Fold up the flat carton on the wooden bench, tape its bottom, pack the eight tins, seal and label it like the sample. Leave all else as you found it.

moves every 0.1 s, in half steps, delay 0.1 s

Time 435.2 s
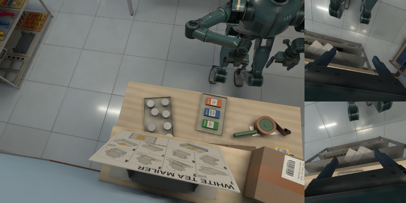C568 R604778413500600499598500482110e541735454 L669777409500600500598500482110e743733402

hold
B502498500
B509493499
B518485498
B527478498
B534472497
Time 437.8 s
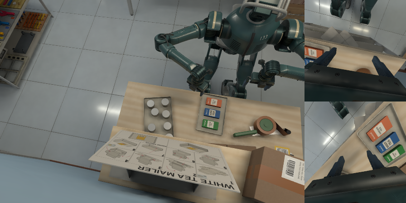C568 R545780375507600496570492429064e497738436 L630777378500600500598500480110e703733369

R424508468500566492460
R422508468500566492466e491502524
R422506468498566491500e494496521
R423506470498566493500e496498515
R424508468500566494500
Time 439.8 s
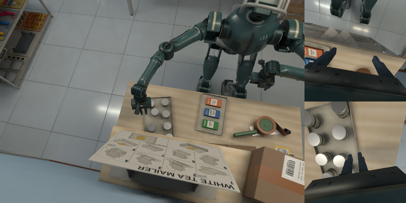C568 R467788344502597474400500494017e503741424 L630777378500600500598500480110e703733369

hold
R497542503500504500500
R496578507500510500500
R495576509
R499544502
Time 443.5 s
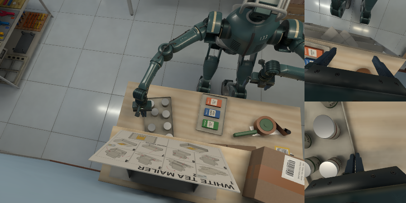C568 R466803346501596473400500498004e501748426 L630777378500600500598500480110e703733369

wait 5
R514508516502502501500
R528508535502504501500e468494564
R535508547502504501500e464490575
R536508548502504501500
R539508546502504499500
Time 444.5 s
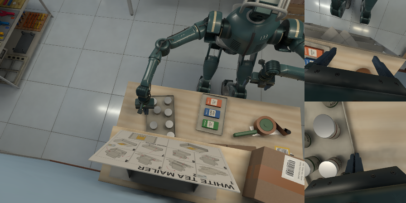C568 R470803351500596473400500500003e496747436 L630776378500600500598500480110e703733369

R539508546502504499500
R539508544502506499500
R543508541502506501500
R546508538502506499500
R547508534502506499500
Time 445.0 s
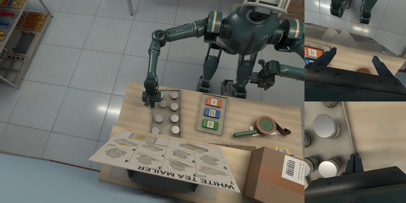C568 R480803361498596473400500506003e492746451 L630777378500600500598500480110e703733369

R548508528502506499500
R552508523502508501500
R554508513502508501500
R553508502502510499500
R549508487502510499500
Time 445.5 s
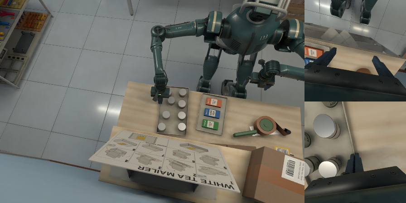C568 R493803367496596473401500512003e491746458 L630777378500600500598500480110e703733369

R545508479504510499500
R535508481
R520508489502502499514
R509508496
hold
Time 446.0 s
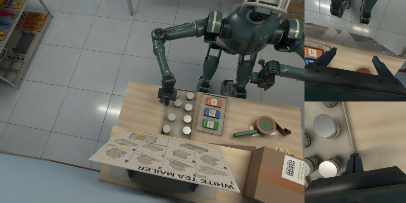C568 R502803364495596473402500519005e492746453 L630777378500600500598500480110e703733369

hold
hold
hold
R502480501
R502450501
R502426499
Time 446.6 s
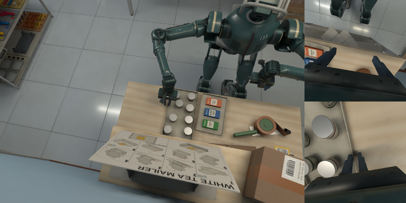C568 R503801363495596474402501519017e492746452 L630777378500600500598500480110e703733369

R502430501
R500458500
R498484499
hold
hold
Re501490502
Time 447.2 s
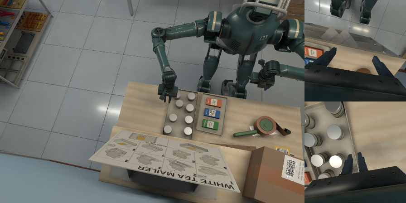C568 R503789363495597474402501519017e492744452 L630777378500600500598500480110e703733369

R500492500e500484500 L500492500e500492500
R500478500e500476500 L500478500e500478500
R500464500e500464500 L500462500e500462500
R500452500e500456500 L500450500e500454500
R500442500e501452498 L500444500e498448499
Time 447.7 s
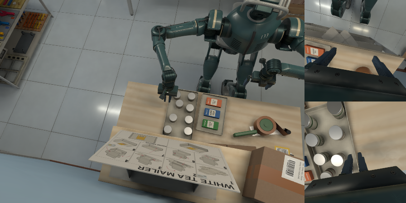C568 R503785364495597474402500519017e492739452 L630772378500600500598500480110e703729369

R502448501e501452498 L500448500e500450500
R500452500e500452500 L500452500e500452500
R500454500e500452500 L500454500e500454500
R500454500e500452500 L500454500e500454500
R499454502e500454500 L500454500e500454500
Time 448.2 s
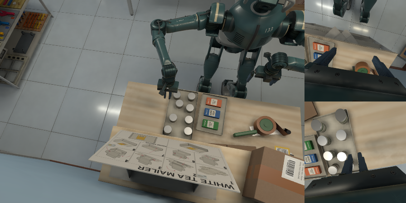C568 R503771363495597474402500519017e492726452 L630759378500600500598500480110e703716369

R500460500e500456500 L500460500e500456500
R500474500e500462500 L500472500e500466500
R500490500 Le498484499
hold
hold
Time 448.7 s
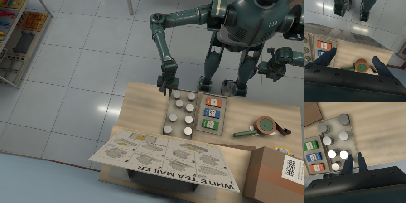C568 R503763364495597474402500519017e492716452 L630750378500600500598500480110e703707369

hold
hold
hold
B504495500
B512487500
B520478500
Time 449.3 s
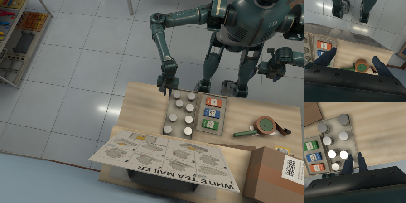C568 R503763363495596474402500519017e491716452 L629750378500600500598500480110e703707369

B526472500
B528469500
B528469500
B524473500
B519480500
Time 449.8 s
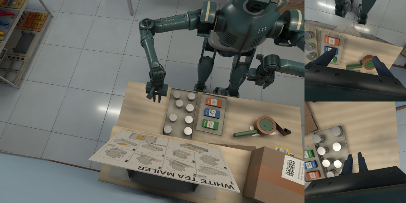C568 R486763354495597474402500519017e475716442 L613750368500600500598500480110e687707360

B511488500
hold
hold
hold
hold
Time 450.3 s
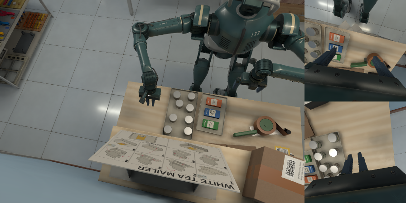C568 R479763350495597474402500519017e468716438 L606750364500600500598500480110e680707355

hold
hold
hold
R510512478499484510515 L497516466504476507490
R521524456498468522500 L494530432511452513500
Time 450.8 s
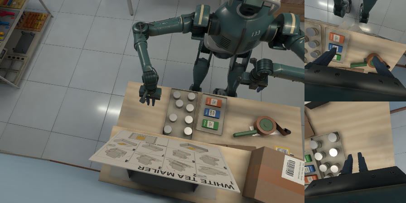C568 R480763350495596474402500519017e469716438 L606750364499600500598501480110e680707356

R530530444496462528500 L493540413514438518500
R532528445494460527500 L493538415514438518500
R535528450495460526500 L491536414512438518500
R539530449497460526500 L491536412512438518500
R544530448495460526500 L492538410512438518500
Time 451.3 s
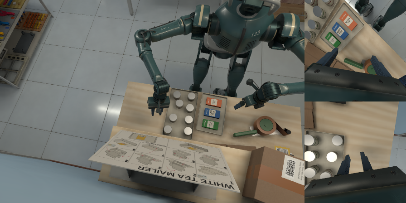C568 R488771336483593467404477485032e472717427 L605761342483598507593514535100e686716357

R549528449495458524500 L493536413512440518500
R555526451494458523500 L493534413512440518500
R559526452494458523500 L492534410512438518500
R563526453494458523500e525504455 L492536410512438518500
R566526456494458521500e527502456 L492536410510440517500e488516497
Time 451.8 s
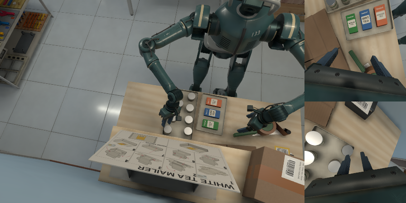C568 R502778323478587455424456453032e477720415 L603770319465594503558519580100e686724357

R572524460494458521500 L494536411512440518500e483520495
R577524463492458521500 L492534409512440518500e475520493
R583524465492458521500 L492536409512438518500e473524494
R586522468491458518500 L492534409512438518500
R589522471491458518500 L494534409512438518500
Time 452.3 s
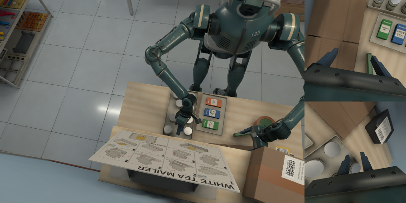C568 R522784313481579442456440433032e485721403 L602780296453588490505514599100e681729356

R592520474491458518500 L495534407512440518500
R595518479488458520500 L495536407512440518500
R590516484489462518500 L496532412510442517500
R558510491493476510500 L497520445506462510500
R522502496497490503500
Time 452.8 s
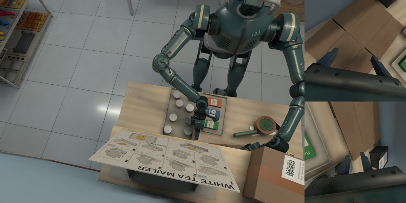C568 R545789308492571430492430429032e494726394 L602790274450582473453500588100e667735353

L497498497
hold
hold
hold
hold
R499524483 L487528503500498500500
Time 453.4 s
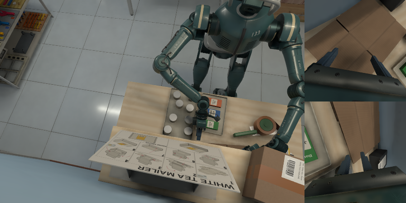C568 R546789308493571430493429430032e495726393 L601790273450582472451500587100e664735353

R497546468500498500500 L474556503
R496550470 L476562504
R497532482 L487542501500498500500
R500518494e507504496 L496526501
R501512496 L498522501
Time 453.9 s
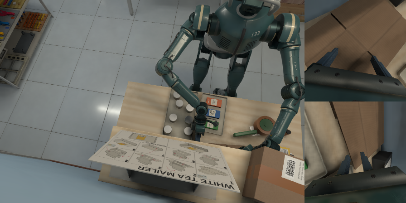C568 R546797302494571430494429429032e499731391 L597800273451582472450500587100e658740354

L501514498
hold
L500502500
hold
hold
hold
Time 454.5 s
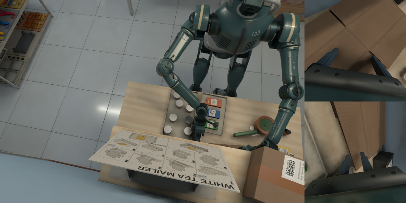C568 R546799302494571430494429430032e500731390 L597803273451582472450500587100e657741354

R500504500
R500510500
R500514500
R500512500
R500500500 L500500500
hold
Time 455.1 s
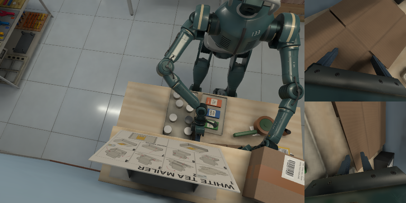C568 R546800302494570429494429430031e500732390 L597803274451582471450500586100e657741354

hold
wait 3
L501508498
R501498498 L501518498
R501498496 L501526498500500500500
R500500494 L501532498
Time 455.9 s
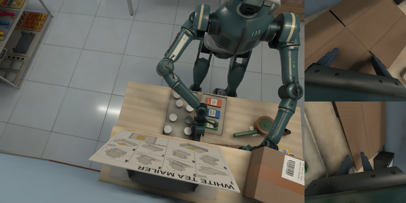C568 R546800302494571429494429430032e500732390 L597803273450582472450499587100e656741354

L501532498499500498500
hold
hold
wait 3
R498506493
hold
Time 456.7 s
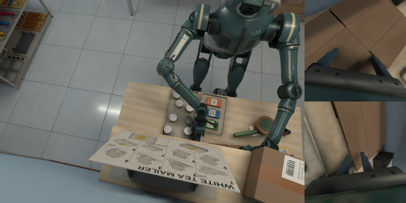C568 R546799302494570429494429430032e500732390 L597803273449581472450498587100e655742355

hold
hold
L501538498
R499504496 L501542498
R499504489 L501544498
R499506483
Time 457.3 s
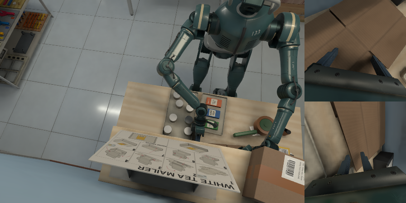C568 R546799302494570429494429430032e500732390 L597803273448581472450498587100e655742355

R499506481
R499502481
R499494483 L500544500
R499484487
R500476485
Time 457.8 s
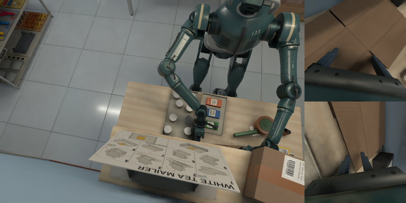C568 R545799299493571430494429429032e502732389 L597803273448580471449498586100e654742355

R500472484
R500466477
R501466475499498498500
R498472468498492491500
R494482463496486484500
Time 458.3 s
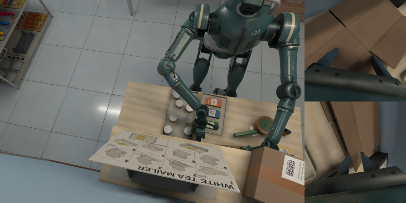C568 R545792297494571430494430429033e501728388 L597803272448580470449499586100e654742355

R487496465496478478500
R483508470495474474492
R480514476495476474500e482500514
R480514482496478476500e487502511
R482510484496478478492e485528517
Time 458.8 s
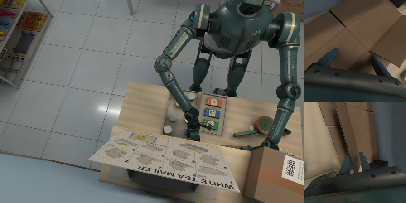C568 R544791293521569431495430429026e497727392 L597803272448580470449499586100e654742355

R481512486496478478500e488562521
R479512486496480478500e495580526
R484508489498486485500
R488506492498494493500
hold
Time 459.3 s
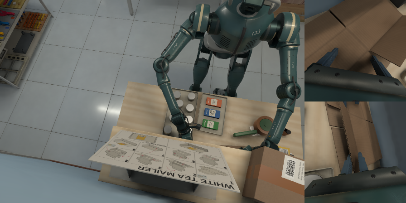C568 R541793291544562435495430429018e495740396 L597803272448580470449499586100e654742355

R494502492500502500492
hold
R494500492500502500494
R494502492500500500496
R494502490500500500497
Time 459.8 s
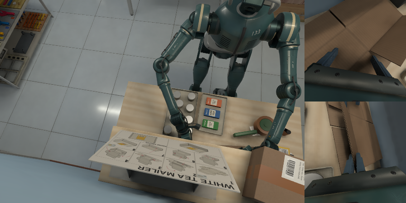C568 R540793291545561435495429430008e495740397 L597803272448580470449498586100e654742355

hold
R495508496502502499497
hold
hold
hold
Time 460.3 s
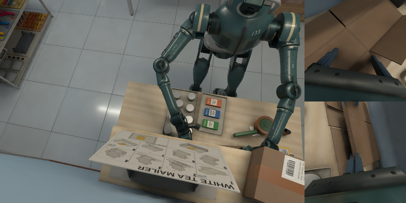C568 R540792291545560434495428431003e495740397 L597803272448580470449499586100e654742355

L520518516
L538490527
R493506496 L548462536
R493500496506504500500 L533432538495504495500
R493490494510504501500 L500424546491508495492
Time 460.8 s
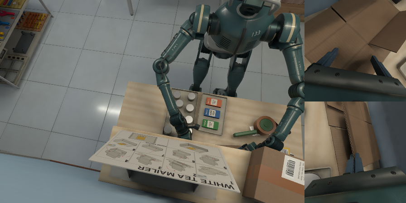C568 R540792290546560435494429430003e495741397 L603798277450581471450500586100e668740355

R494482490515502500500 L468430553489512495500
R496474486518502501500 L446434558485514494492
R496470486518502501500 L434436558483514493492
R496470486517502499500 L432436558483512493492
R497470489517502499500 L430436557483512493492
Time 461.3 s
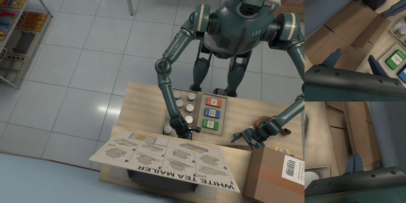C568 R540786289546568443494439421003e498736393 L592779291451580465459514590080e679730355

R498468493517502499500 L440438558483514493492
R501466502519502499500 L460440560481516493492
R504466514521502500500 L491446562477518492492
R510462524525500499500 L523454565474520491492
R512460532525498499500 L550460566472520490492
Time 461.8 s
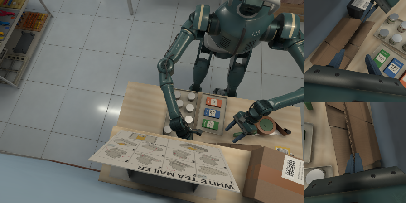C568 R540777289546576454492452413003e501729389 L583763306451576457473534590060e679722354

R512458539528498497500 L565460566472522490492
R511456543528498497500 L563464565472522490492
R512454545530500498500 L550470558472522490492
R515452550532500497500 L529478545474520491492
R516450552537498496500 L506486531476518491500
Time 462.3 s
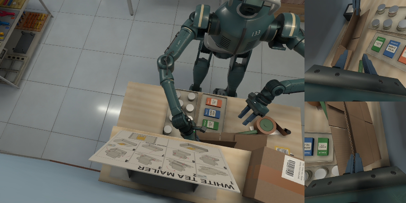C568 R543765299548584472491473404003e501720388 L597753322448567448493558581040e698718363

R517452550537498496500 L486496519477516492500
R517458544534500499500 L476506506481514493500
R511470534525500499500 L469516493488510497500e477506485
R505486518 L469526479494504498500e470508481
L470532473498502499492
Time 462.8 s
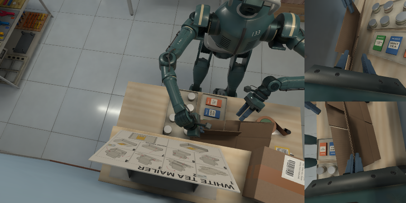C568 R546755310550587495491499400003e503713387 L592754325445561444506570571040e698718363

L474528474500500500500
L479524478
L481520480
L486518484500500500492
L492508492500500500492
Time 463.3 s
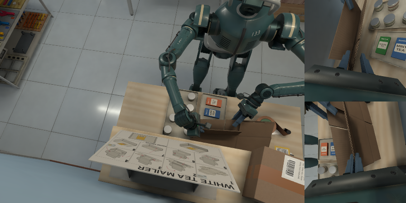C568 R546755310550587495491499400003e503713387 L586760319445561444506570571028e691721359

L499502498500500500492
L500500500500500500492
L500500500500500500492
L500500500500500500493
L500500500500500500496
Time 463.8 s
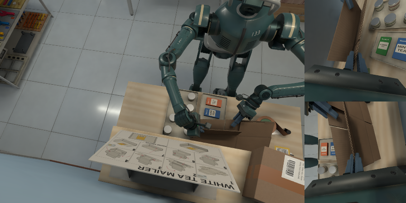C568 R546755310550587495491499400003e503713387 L585761318445561444506570571008e690722358

L500500500500500500497
hold
L501500498500500500497
hold
hold
L501500498499498502500
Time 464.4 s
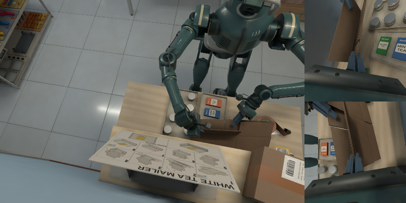C568 R546755310550587495492499400003e503713387 L585761318445562444507570571003e690722358

R499496502 L499496502
R494464507 L492474523508498500500
R487424515 L483444547515498500500
R482398520 L476428564519500499500
R486396521 L475428566521502498500e475442493
R491400516 L473428565521502498500
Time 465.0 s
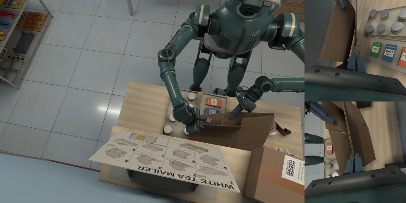C568 R544740313549587495492499400003e502708388 L582750328445567450507562578003e687716357

R496404513e510450507 L473428567524500496500
R501414513 L470430569524500496500
R504422514 L468432570526502497500
R512446516 L463446581530502496500
R521470521501502498500 L458460590534502497500
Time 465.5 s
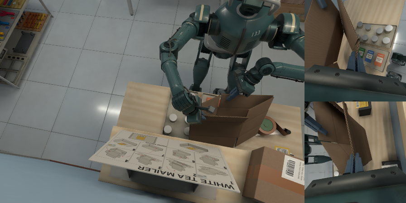C568 R543718317549587495492499400003e505696390 L574731345447578467508544590002e678702356

R531496530 L452474597537502496500
R540512536 L450478598537502496500
R548528551500502500500 L450484596537502496500
R552538560 L454490591535502495500
R556534551504502501500 L462496575519502497500
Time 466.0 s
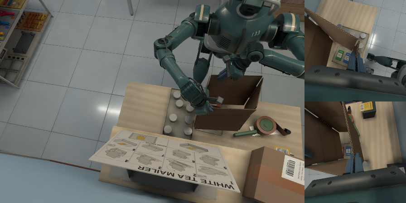C568 R553719327550587495491500400003e498696395 L562725369449586494509512599002e662696355

R561524534508500500500 L470498554498502499500
R566514516513500499500 L478502535479502500500
R566506508515500500500 L483502524466502501500
R562502509515502500500e539488473 L484504518460502503500
R562502517515502500500e533488480 L487504515458502503500
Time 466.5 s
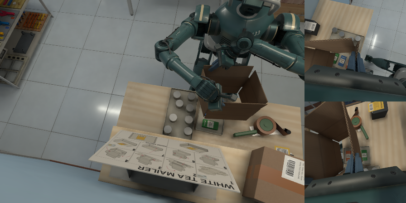C568 R569723334551586504491510401003e499697393 L555725381448584485509522597003e651690357

R559502527515502498500 L486506515458502503500
R553502534517500499500 L486506513456500502500
R543502531515500498500 L489504509462500502500
R530502525511502499500 L493500504471500500500
R517504515507502498500 L498498499482500499500
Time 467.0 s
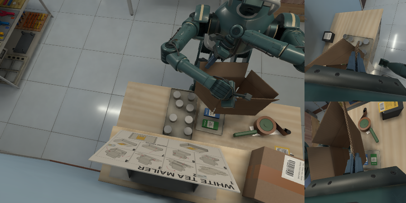C568 R582724341551585515491523403003e506696389 L552726386445574461509551585003e643681363

L501498498490498499500
L501498496
hold
hold
R482504489496502499500 L504492487507498498500e516500496
R465504478490502499500 L505488481522500496500e529514487
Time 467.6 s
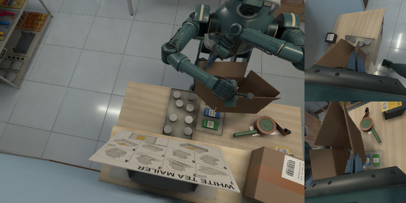C568 R583724342551584516491524403003e507696388 L551727386445572458508555583003e641679364

R452506472487502501500 L507486475528498495500
R449506473487502501500 L509488476528498495500
R446504479487500501500 L510490478528498495500
R444502484487500501500 L510492480530498496500
R443500490489500501500 L510494480530498496500
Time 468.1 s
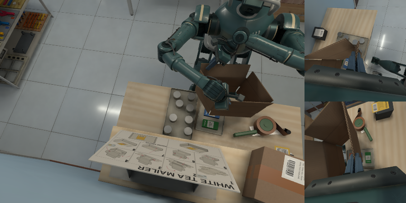C568 R573725336551586506491513401003e502697391 L553724382447582479510531595003e648686359

R443500495489500501500 L512494480530498496500
R449500498487500503500 L518496480528498495500
R458500501489500503500e469500529 L522496481526500497500
R474500503493500502500e483494518 L516498486517500499500
hold
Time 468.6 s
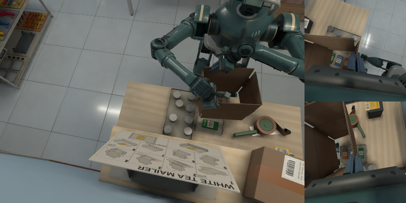C568 R560725334550586496490501400003e494698397 L556723378449586502510504599003e653694355

hold
R498498501
hold
B500498500
B500495500
L501500498 B499491500
